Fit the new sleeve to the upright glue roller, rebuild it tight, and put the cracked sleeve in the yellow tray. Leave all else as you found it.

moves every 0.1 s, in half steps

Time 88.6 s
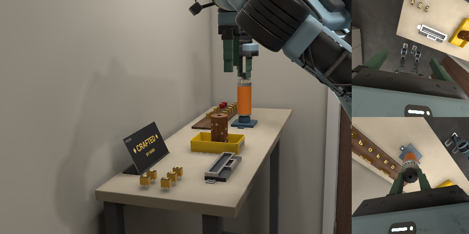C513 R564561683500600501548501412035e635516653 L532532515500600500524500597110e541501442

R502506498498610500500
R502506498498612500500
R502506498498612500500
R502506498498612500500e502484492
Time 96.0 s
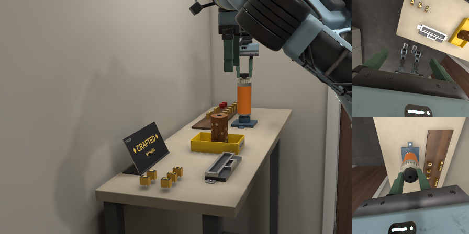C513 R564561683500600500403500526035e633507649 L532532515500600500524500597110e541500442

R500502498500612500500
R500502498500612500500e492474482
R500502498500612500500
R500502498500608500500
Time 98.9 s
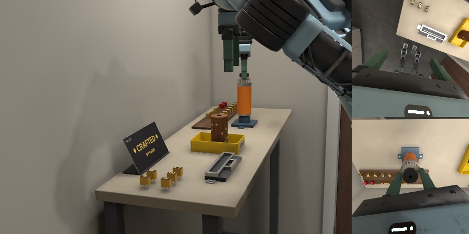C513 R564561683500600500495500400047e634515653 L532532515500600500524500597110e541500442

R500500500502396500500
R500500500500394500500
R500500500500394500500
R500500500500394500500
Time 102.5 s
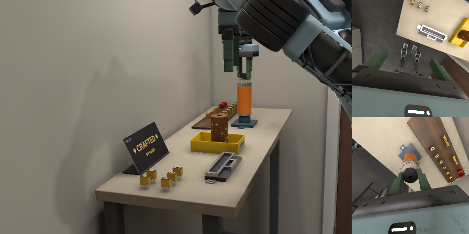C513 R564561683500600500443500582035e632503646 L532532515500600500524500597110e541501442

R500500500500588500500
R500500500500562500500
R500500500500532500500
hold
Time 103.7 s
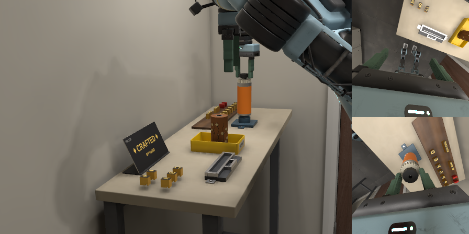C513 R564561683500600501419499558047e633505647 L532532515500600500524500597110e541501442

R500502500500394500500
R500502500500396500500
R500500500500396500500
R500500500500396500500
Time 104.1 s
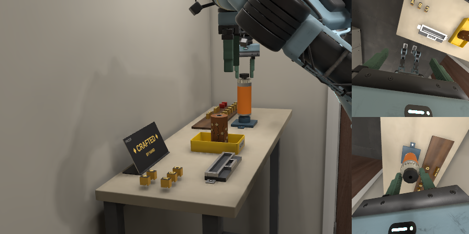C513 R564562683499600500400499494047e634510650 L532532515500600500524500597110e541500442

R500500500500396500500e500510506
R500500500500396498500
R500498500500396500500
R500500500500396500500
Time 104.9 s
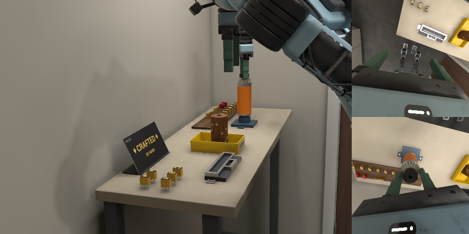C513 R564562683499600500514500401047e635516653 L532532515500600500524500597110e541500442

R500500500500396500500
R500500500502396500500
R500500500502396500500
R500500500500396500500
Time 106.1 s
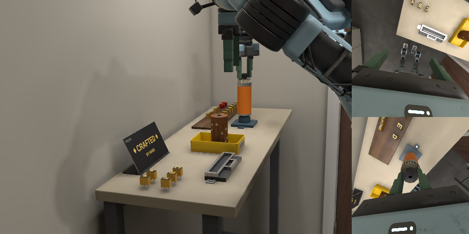C513 R564562683500600500591500542035e635521655 L532532515500600500524500597110e541500442

R500500500500564500500
R500500500500590500500
R500500500500606500500
R500500500500612500500
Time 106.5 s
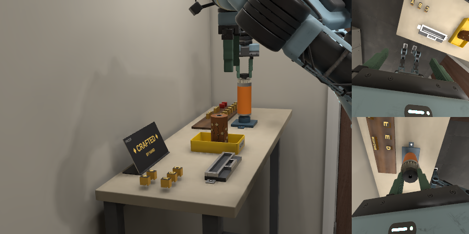C513 R564562683500600500599500483035e635519655 L532532515500600500524500597110e541500442

R500500500500612500500
R500500500500612500500
R500500500500612500500
R500500500500612500500
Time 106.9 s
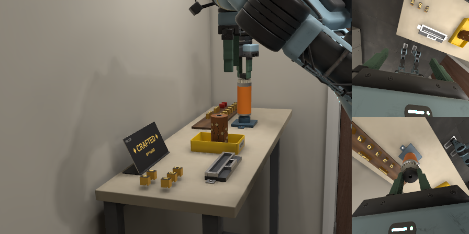C513 R564562683500600500554500416035e635517654 L532532515500600500524500597110e541500442

R500500500500612500500
R500500500500612500500
R502500500500612500500
R500500500500612500500e500484492
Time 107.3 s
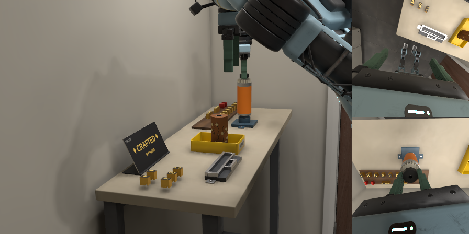C513 R564562683500600500474500403035e634515653 L532532515500600500524500597110e541500442

R500500500500612500500
R500500500500612500500
R500500500500612500500
R500500498500612500500e498480488
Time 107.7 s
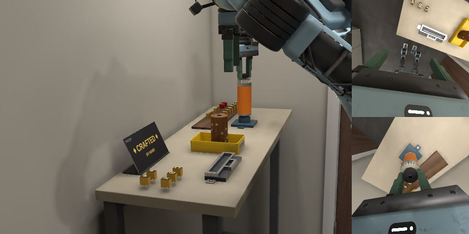C513 R564562683500600500411500453035e634512651 L532532515500600500524500597110e541500442

R500500498500612500500
R500500498500612500500
R500500498500612500500
R500500498500612500500
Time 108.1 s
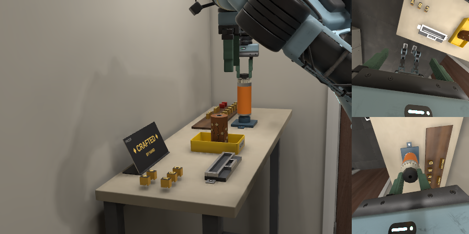C513 R564562683500600500406500534035e633507649 L532532515500600500524500597110e541501442

R500500498500612500500e494474484
R500502498500612500500
R498502500500608500500
R498502500500586500500
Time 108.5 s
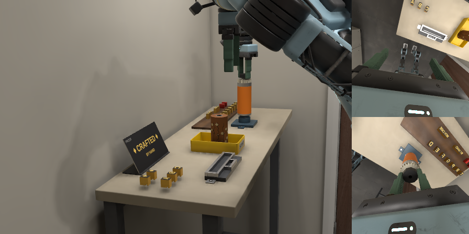C513 R564562683500600500461500592035e631502645 L532532515500600500524500597110e541500442

R498502500500560500500
R498502500500532500500
hold
hold
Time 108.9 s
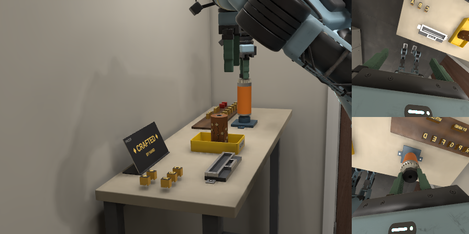C513 R564562683500600500488500599035e630501644 L532532515500600500524500597110e541500442

R498502500500500500512
hold
R500500500
hold
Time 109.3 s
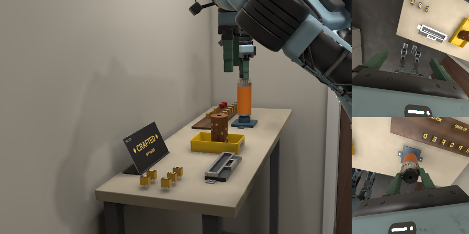C513 R564562683500600500489500599047e630501644 L532532515500600500524500597110e541500442

R500500500500494500500
R500500500500470500500
R500500500500444500500
R500500500500416500500e508514510
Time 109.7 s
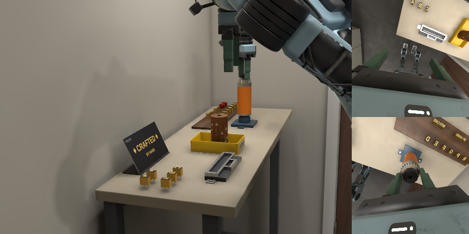C513 R564562683500600500474500597047e631502645 L532532515500600500524500597110e541500442

R500500500500398500500
R500500500500390500500
R500500500500388500500
R500500500500386500500
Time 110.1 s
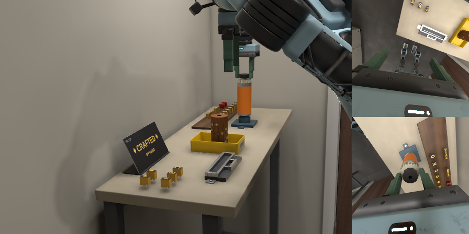C513 R564562683500600500410500544047e633507648 L532532515500600500524500597110e541500442

R500500500500388500500
R500500500500388500500e504514508
R500500500500388500500
R500500500500388500500
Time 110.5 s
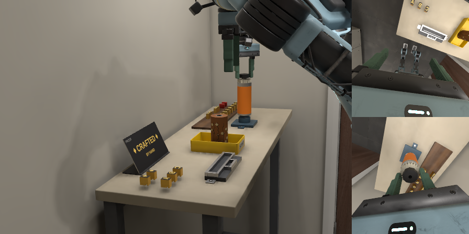C513 R564562683500600500407500463047e634511651 L532532515500600500524500597110e541500442

R500502500500386500500
R500500500500388500500
R500500500500388500500
R500500500500388500500
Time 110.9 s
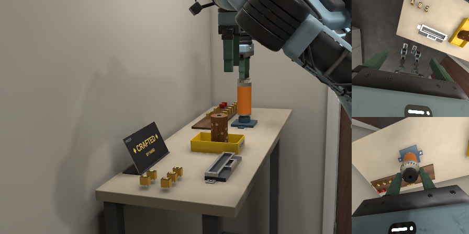C513 R564562683499600500465500406047e635515653 L532532515500600500524500597110e541500442

R500500500500388500500
R500500500500386500500
R500500500500388500500
R500500500502388500500
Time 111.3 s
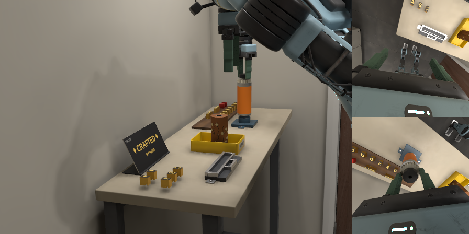C513 R564562683500600500547500411047e635517654 L532532515500600500524500597110e541500442

R500500500502388500500
R500500500500388500500
R500500500500386500500
R500500500500386500500
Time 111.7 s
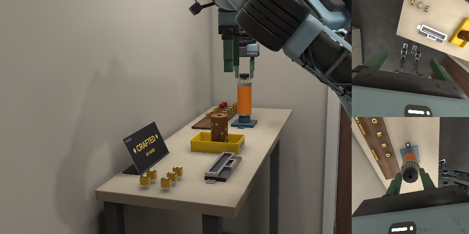C513 R564562683500600500597500475047e635520655 L532532515500600500524500597110e541500442

R500500500500392500500
R500500500500414500500
R500500500500440500500
R500500500500468500500
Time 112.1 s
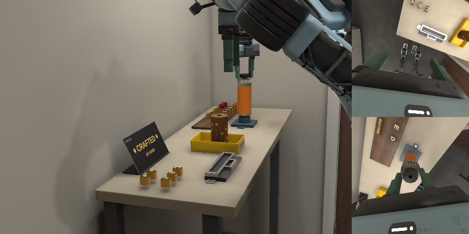C513 R564562683500600500594500534047e635521655 L532532515500600500524500597110e541500442

R500500500500488500500
hold
R500500500500500500477
hold
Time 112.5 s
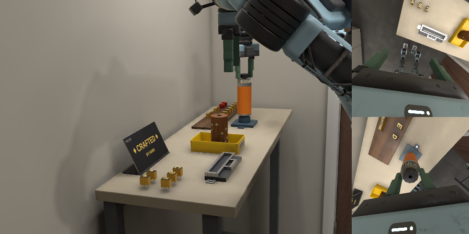C513 R564562683500600500590500543040e635521655 L532532515500600500524500597110e541500442

hold
hold
R500500500500506500500
R500500500500532500500
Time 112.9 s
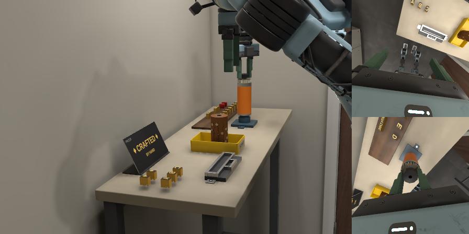C513 R564562683500600500591500542035e635521655 L532532515500600500524500597110e541500442

R500500500500562500500
R500500500500588500500
R500500500500604500500
R500500500500608500500
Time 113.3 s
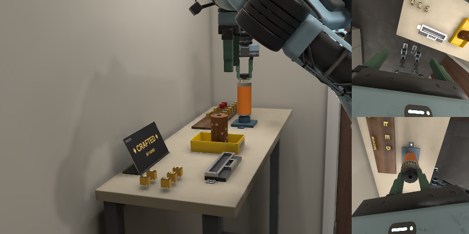C513 R564562683500600500599500483035e635520655 L532532515500600500524500597110e541500442

R500500500500610500500
R500500500500610500500
R500500500500610500500
R500500500500610500500
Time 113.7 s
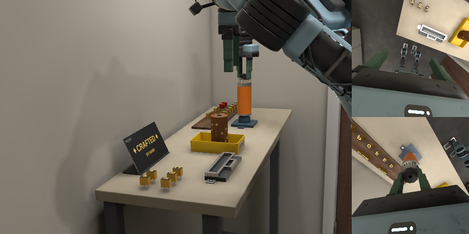C513 R564562683500600500556500417035e635518654 L532532515500600500524500597110e541500442

R500500500500610500500
R500500500500610500500
R500500500500610500500
R500500500500610500500e498482492
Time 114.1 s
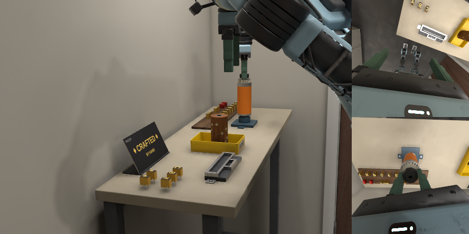C513 R564562683500600500478500402035e635516653 L532532515500600500524500597110e541500442

R500500500500610500500
R500500500500610500500
R500500500500610500500
R500500500500610500500
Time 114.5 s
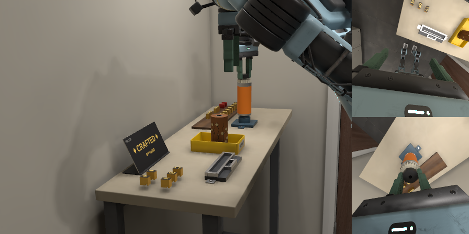C513 R564562683500600500419500441035e634512651 L532532515500600500524500597110e541500442

R500500500500610500500
R500500500500610500500
R500500500500610500500e494476486
R500500500500608500500
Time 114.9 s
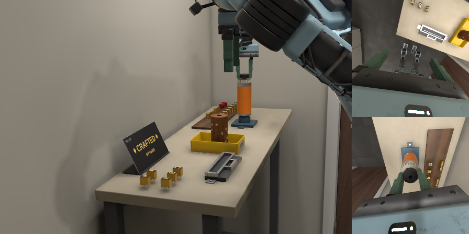C513 R564562683500600500404500528035e633508649 L532532515500600500524500597110e541500442

R500500500500610500500
R500500500500610500500
R500500500500604500500
R500500500500578500500
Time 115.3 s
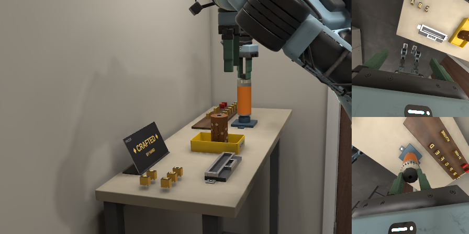C513 R564562683500600500452500588035e632504646 L532532515500600500524500597110e541500442

R500500500500548500500
R500500500500524500500
hold
hold
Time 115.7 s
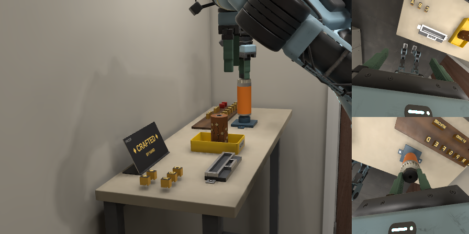C513 R564562683500600500471500596035e631503646 L532532515500600500524500597110e541500442

R500500500500504500514
hold
hold
hold
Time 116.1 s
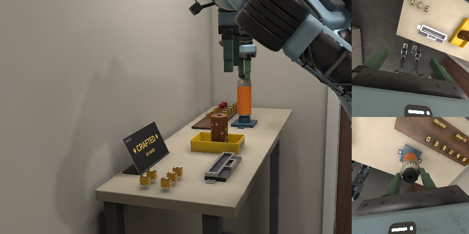C513 R564562683500600500473500596049e631503646 L532532515500600500524500597110e541500442

R500498500500502500531
R500482500
R500462500500500500540e494484488
R502440494500500500532
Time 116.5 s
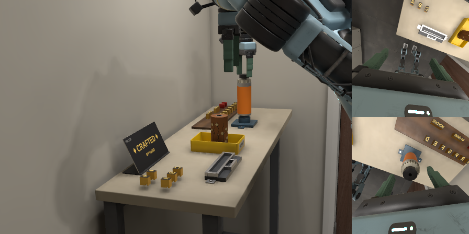C513 R564558683500600500474500596092e631501644 L532532515500600500524500597110e541500442

R506428482
R520438458
R531456434
R535470428
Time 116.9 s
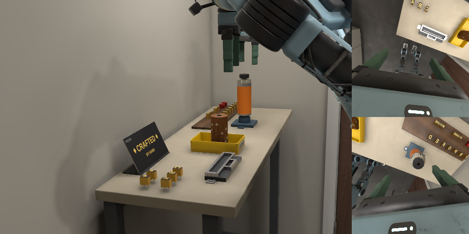C513 R568545675499600500474500596110e637495640 L532532515500600500524500597110e541500442

R531480434
R523488448
R516492466
R508496484
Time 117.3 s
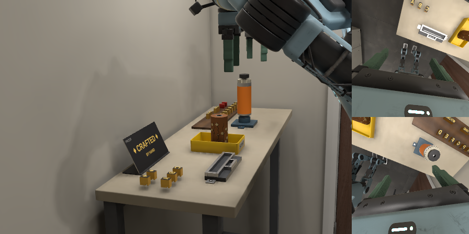C513 R573542663499600500474500596110e645492637 L532532515500600500524500597110e541500442

hold
hold
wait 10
R500500498
hold
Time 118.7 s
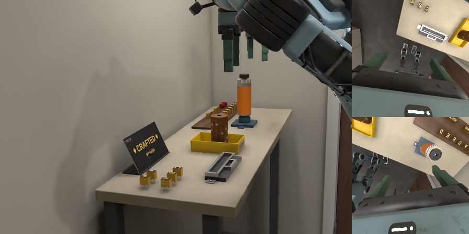C513 R573542663500600500474500596110e646492637 L532532515500600500524500597110e541500442

done
